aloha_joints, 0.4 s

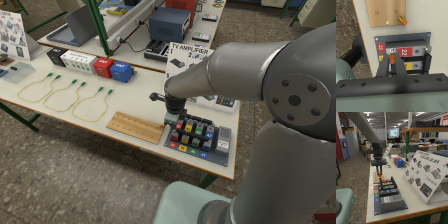R joints -33 13 10 125 -3 42 135, 330 262 121, 0 1 -100, 100 0 0, 13. Torso joints 534. Camera 2 174 677, 56 19 -81, 33 -94 0
[-0.579, 0.224, 0.168, 2.187, -0.051, 0.727, 2.352, 0.12, 0.534]

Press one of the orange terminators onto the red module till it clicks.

[-0.582, 0.249, 0.165, 2.197, -0.058, 0.693, 2.357, 0.00, 0.534]
